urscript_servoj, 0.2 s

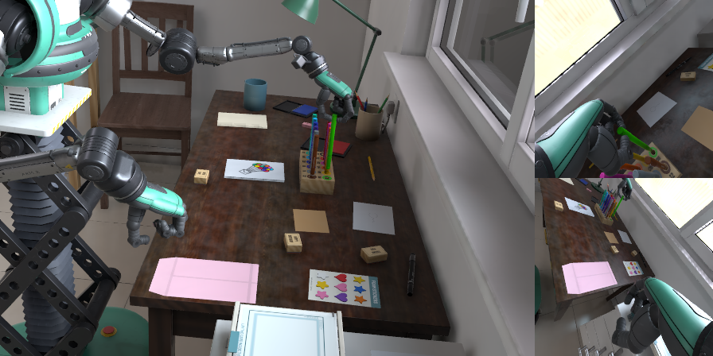R joints -22 43 34 116 76 -80 -43, 348 -401 200, 0 0 -100, 76 65 0, 14, tips 18 26 107, 17 67 108, 7 44 74, -10 40 66, -21 39 60. L joints 50 19 -16 59 37 -64 -13, 680 243 205, 5 -9 -100, -96 26 -7, 2, tips 18 -34 106, 19 -57 108, 7 -45 62, -10 -42 56, -22 -42 51. Torso joints 337. Base. Camera 543 -1279 780, -2 90 -44, 100 6 8
servoj([-0.3775, 0.7499, 0.5928, 2.0209, 1.3337, -1.4024, -0.7452]) # right
rq_move(217) # right
set_thumb([0.018, 0.026, 0.107]) # right
set_index([0.017, 0.067, 0.108]) # right
set_middle([0.007, 0.044, 0.074]) # right
set_ring([-0.010, 0.040, 0.066]) # right
set_little([-0.021, 0.039, 0.060]) # right
servoj([0.8752, 0.3236, -0.2714, 1.0215, 0.6470, -1.1148, -0.2215]) # left
rq_move(249) # left
set_thumb([0.018, -0.034, 0.106]) # left
set_index([0.019, -0.057, 0.108]) # left
set_middle([0.007, -0.045, 0.062]) # left
set_ring([-0.010, -0.042, 0.056]) # left
set_little([-0.022, -0.042, 0.051]) # left
set_torso([0.337])
set_base([0.000, 0.000, 0.0000])

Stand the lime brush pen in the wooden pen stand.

set_thumb([0.018, 0.027, 0.107]) # right
set_index([0.018, 0.068, 0.108]) # right
servoj([0.8614, 0.3162, -0.2725, 0.9936, 0.6476, -1.0765, -0.2380]) # left
rq_move(254) # left
set_thumb([0.019, -0.042, 0.102]) # left
set_index([0.021, -0.047, 0.103]) # left
set_ring([-0.010, -0.043, 0.056]) # left
set_little([-0.021, -0.041, 0.052]) # left
set_base([0.000, 0.000, 0.0001])
